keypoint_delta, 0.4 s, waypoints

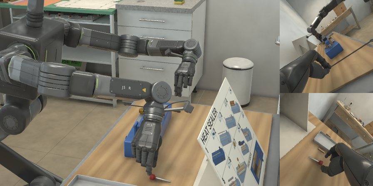R 29 697 1088, 0 100 0, -32 0 -95, 17, tips 15 25 125, 15 69 125, 6 44 74, -10 40 66, -21 39 60. L 153 684 1622, -13 93 -35, 30 38 88, 0, tips 13 -42 123, 23 -47 125, 6 -53 125, -10 -42 60, -22 -41 54. Base. Camera 753, 0 39 92, 100 1 0

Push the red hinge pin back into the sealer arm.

R499517502497501496502501504t500500500i499500500m499500500r500499500l501499500 L500500500t501496499i501498500m500501499r500500499l501500500 B500500500
